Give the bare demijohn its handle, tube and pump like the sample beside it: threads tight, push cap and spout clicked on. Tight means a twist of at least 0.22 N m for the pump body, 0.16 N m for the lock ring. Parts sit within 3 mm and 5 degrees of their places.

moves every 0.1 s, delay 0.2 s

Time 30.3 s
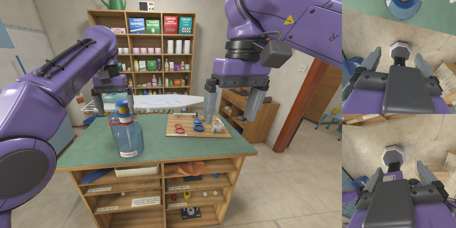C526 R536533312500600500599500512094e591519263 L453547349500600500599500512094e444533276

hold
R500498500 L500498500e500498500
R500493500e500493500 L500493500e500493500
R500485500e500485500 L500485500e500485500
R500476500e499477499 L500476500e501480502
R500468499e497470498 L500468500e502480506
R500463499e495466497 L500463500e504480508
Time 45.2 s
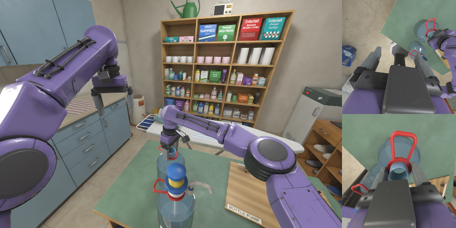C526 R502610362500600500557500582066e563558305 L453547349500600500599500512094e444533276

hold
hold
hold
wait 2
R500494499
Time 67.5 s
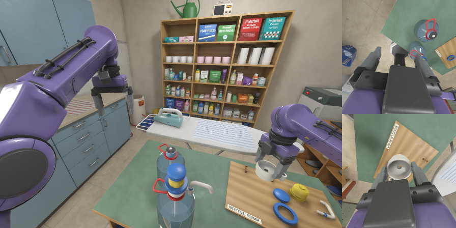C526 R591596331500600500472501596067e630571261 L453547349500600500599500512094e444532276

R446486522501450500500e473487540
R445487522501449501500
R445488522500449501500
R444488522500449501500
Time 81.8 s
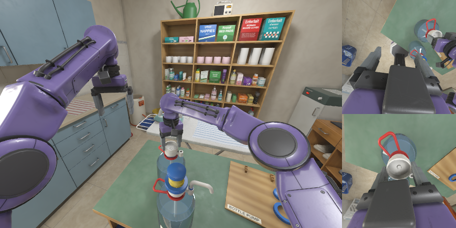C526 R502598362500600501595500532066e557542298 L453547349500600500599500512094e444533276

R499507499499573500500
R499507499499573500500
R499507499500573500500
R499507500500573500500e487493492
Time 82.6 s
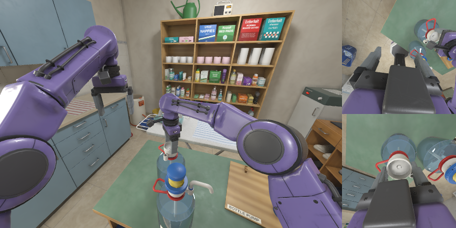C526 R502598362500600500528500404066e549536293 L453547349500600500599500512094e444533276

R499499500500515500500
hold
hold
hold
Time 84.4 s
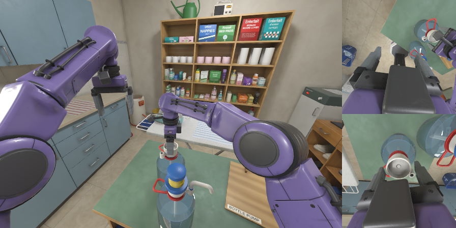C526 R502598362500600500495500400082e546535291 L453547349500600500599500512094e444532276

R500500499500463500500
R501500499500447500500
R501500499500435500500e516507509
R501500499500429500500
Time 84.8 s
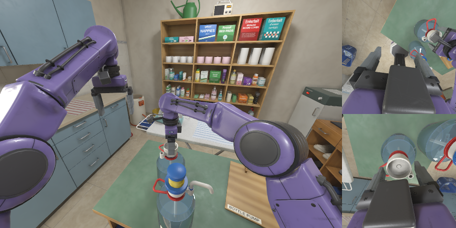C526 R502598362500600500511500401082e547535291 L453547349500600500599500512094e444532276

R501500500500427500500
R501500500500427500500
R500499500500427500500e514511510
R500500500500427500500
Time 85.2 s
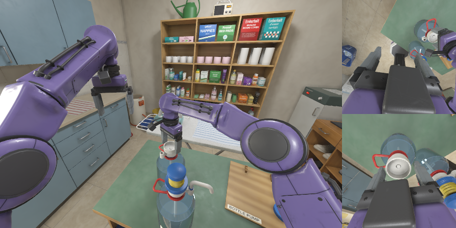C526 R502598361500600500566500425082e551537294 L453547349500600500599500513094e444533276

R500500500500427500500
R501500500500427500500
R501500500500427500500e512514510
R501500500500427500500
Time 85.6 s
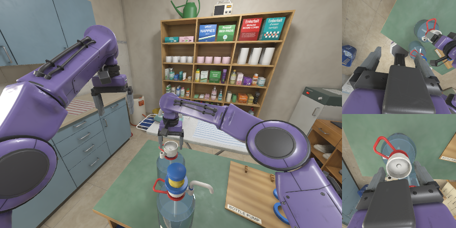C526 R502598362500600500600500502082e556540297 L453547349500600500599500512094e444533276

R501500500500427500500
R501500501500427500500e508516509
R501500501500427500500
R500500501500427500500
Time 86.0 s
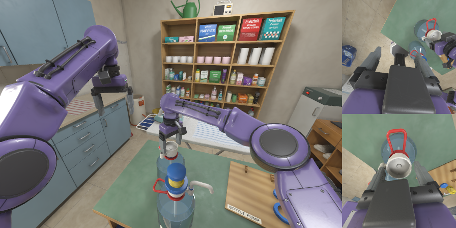C526 R502598362500600500570500571082e559544300 L453547349500600500599500512094e444533276

R500500501500428500500e505517508
R500500500500428500500
R500500500500427500500e505519508
R500500500501427500500
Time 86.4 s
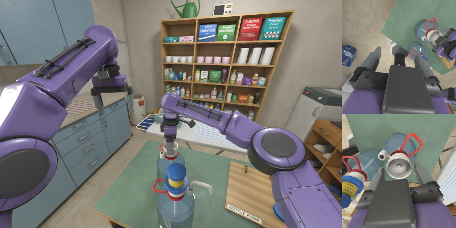C526 R502598362500600500501500600082e561549302 L453547349500600500599500512094e444533276

R499500500501427500500
R499500501500427500500e500518506
R499500500500427500500
R499500500500430500500
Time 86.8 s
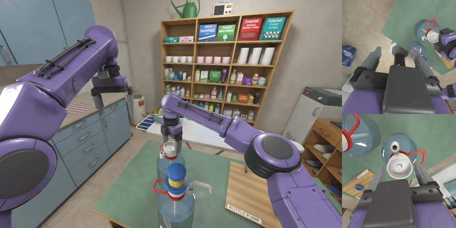C526 R502598362500600500431500573082e562554304 L453547349500600500599500512094e444533276

R500500500500442500500
R500500500500457500500e500512503
R500499500500474500500
hold
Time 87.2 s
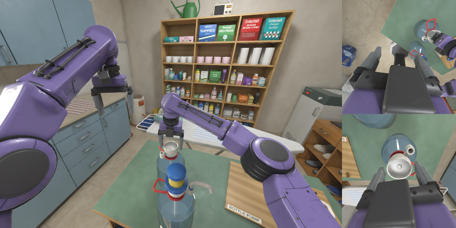C526 R502598362500600500400500507082e562559306 L453547349500600500599500512094e444533276

hold
hold
hold
R500500500500500500473
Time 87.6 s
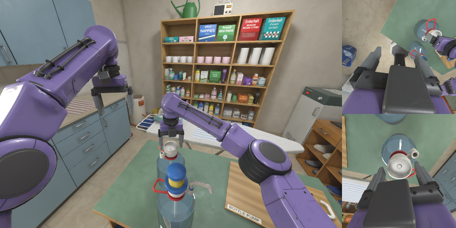C526 R502598362500600500401500485082e562561306 L453547349500600500599500512094e444533276

hold
hold
hold
hold
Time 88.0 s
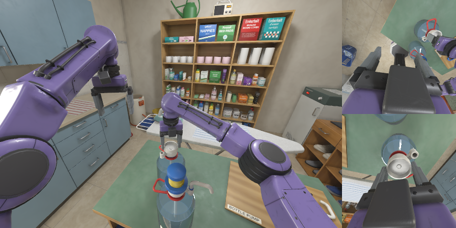C526 R502598362500600500401500485067e562561306 L453547349500600500599500512094e444533276

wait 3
R500501500
hold
hold
R501506500500508500500
R501509500500518500500
R501510500500537500500
R501510500500553500500e504493498
R501511500500566500500e503490497
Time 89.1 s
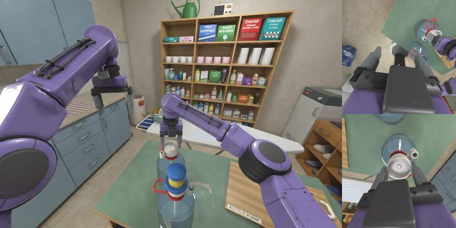C526 R502598362500600500401500487067e562561306 L453547349500600500599500512094e444533276

R501511500499571500500e502489496
R501510500499573500500e500487496
R501510500499574500500e499487495
R501510500499574500500e499487495
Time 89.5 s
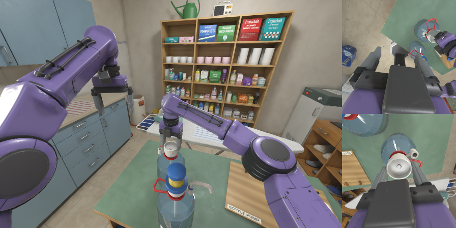C526 R502598363500600501412499548067e563557306 L453547349500600500599500512094e444533277

R501510500499574500500e497486495
R501510499499574500500e497486495
R501510499499574500500e496486494
R501510499499574500500e495486494
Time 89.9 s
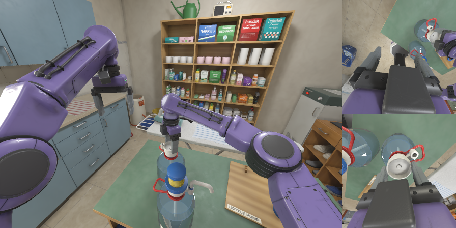C526 R502598362499600501470499596067e562552304 L453547349500600500599500512094e444533277

R501510499498574500500e493487494
R501510499498574500500e492487493
R501510499498574500500e491487493
R501510499498574500500e490488493
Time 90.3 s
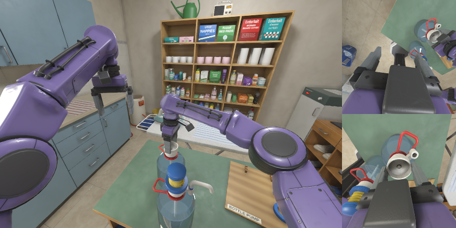C526 R502598362499600501546499589067e561547301 L453547349500600500599500512094e444533277

R500510499498574500500e489488493
R500510499499574500500e489488492
R500510499499574499500e487489492
R500510499499574500500e487490492
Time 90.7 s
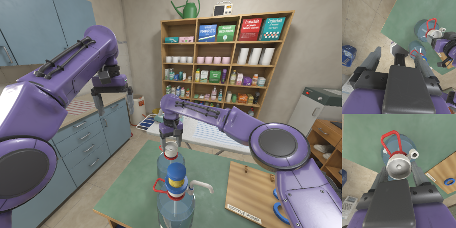C526 R502599362499600501595500532067e558543299 L453547349500600500599500512094e444533277

R500510500499574500500e486491492
R500510500498575500500e485492492
R500510500499575500500e485492492
R500510500499575500500
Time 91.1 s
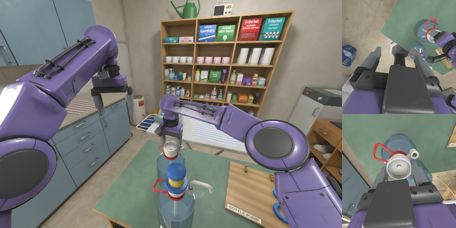C526 R502599362500600501594501465067e554539296 L453547349500600500599500512094e444533277

R500510500499572500500
R500510500499560500500
R500510500499546500500
R500509500499528500500
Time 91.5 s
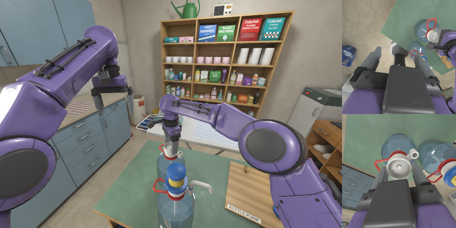C526 R502599362500600501533501406067e549536293 L453547349500600500599500512094e444533276

hold
R500509501
hold
hold
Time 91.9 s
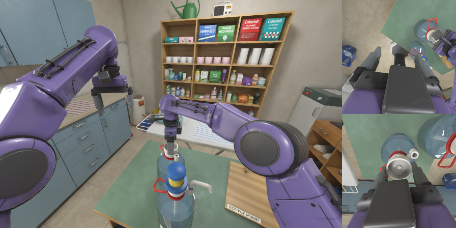C526 R502599362500600501495501400067e546535292 L453547349500600500599500512094e444533277

R500505501
R500502501499502500515
R500501501
hold
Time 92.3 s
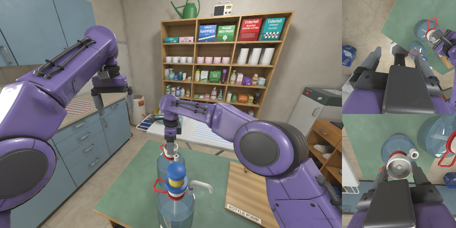C526 R502599362500600501494501400069e546535292 L453547349500600500599500512094e444533277

hold
hold
hold
hold
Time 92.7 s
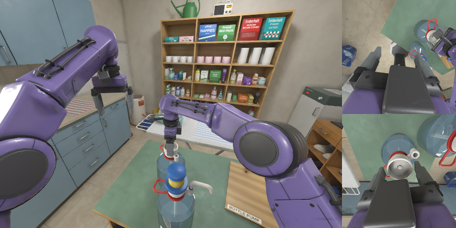C526 R502600362500600500492500400082e546535291 L453547349500600500599500512094e444532276

hold
hold
R500494500
R500488499
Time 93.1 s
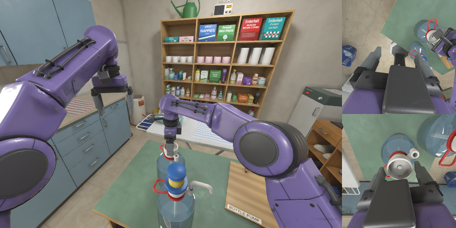C526 R502599362500600500492500400082e546535291 L453547349500600500599500512094e444532276

R500481500
R501479500
R507482499500496500500
R515487499500492500500
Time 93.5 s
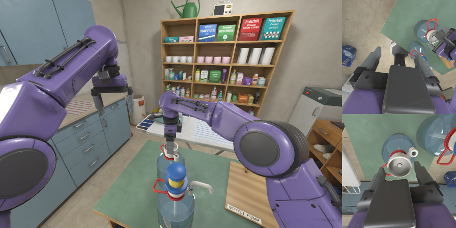C526 R502596362500600500492500400082e546535291 L453547349500600500599500512094e444532276

R530493498500484499500e527489496
R544496497500477500500
R559499496500470500500
R569500495500465500500
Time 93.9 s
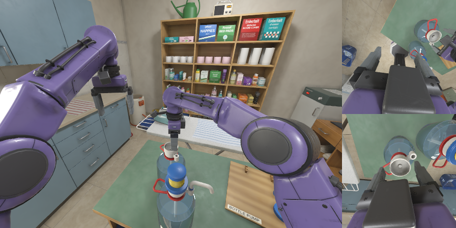C526 R507592362500600500502500400082e549533290 L453547349500600500599500512094e444533276

R575501494500461500500e563491490
R577502494500460499500e565497489
R578503494500459499500e566503489
R578504494500459499497e564508487
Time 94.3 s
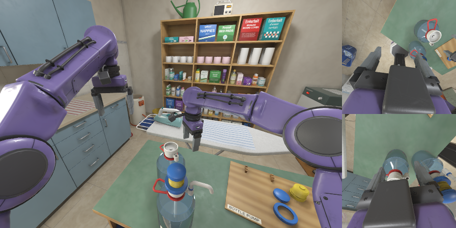C526 R524592361500600500532500405082e565528287 L453547349500600500599500512094e444532276

R578506493499459500500e563513486
R578507491499459500497e561517484
R579509490499460499500e560521482
R579511489500460499500e557525481
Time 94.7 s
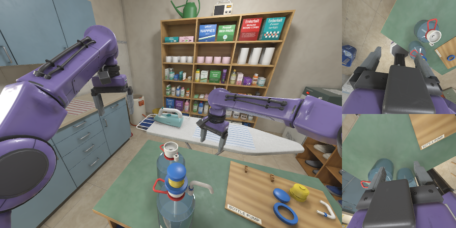C526 R551593359500600500573501431077e585530284 L453547349500600500599500512094e444533276

R579512489500460499500e554528479
R578513488500460499496e551531478
R578515487500460499500e547534478
R578516487499460499500e543536477
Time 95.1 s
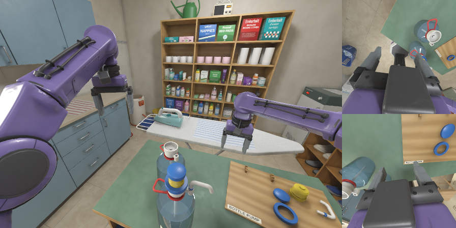C526 R575596356500600501595500468073e603536278 L453547349500600500599500512094e444533276

R577518486499461499500e539538477
R577519485499461499497e535539477
R577520484500461499500e531540477
R578522483500461499500
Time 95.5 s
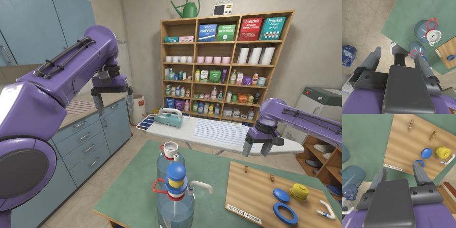C526 R598601352500600500600500509070e618547271 L453547349500600500599500512094e444533276

R577523483500461499500
R576526484499462499500
R575529484499462499500
R573533484499462499500
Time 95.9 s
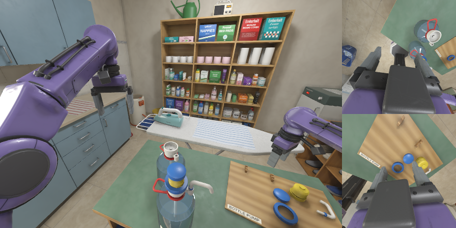C526 R621607347500600501587500549070e627559264 L453547349500600500599500512094e444533276

R569539484500463499500
R563544486500465499500
R551547489500471499500
R538545492500477499500
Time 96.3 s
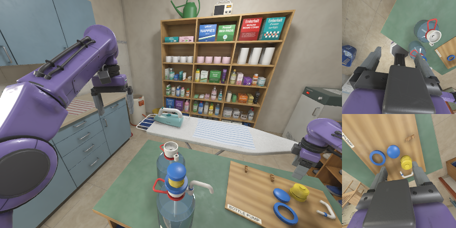C526 R643617342500600500562500579070e630568260 L453547349500600500599500512094e444533276

R523537495500485499500
R512527497500491499500
R505516499
hold
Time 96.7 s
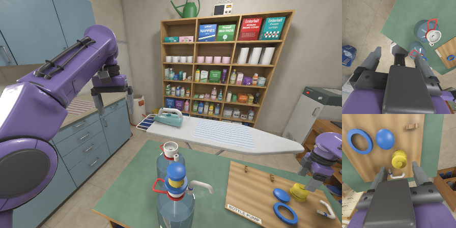C526 R654631340500600500541500591070e631572259 L453547349500600500599500512094e444533276

R501503500
hold
hold
hold
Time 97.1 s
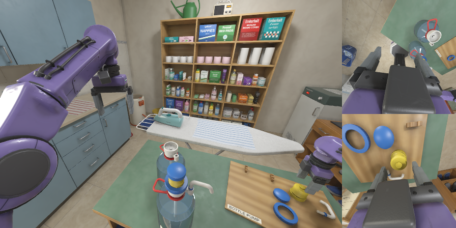C526 R655634340500600500538500592070e631573259 L453547349500600500599500512094e444533276

R500507500
R499515499
R499525499
R499529499
R500528500
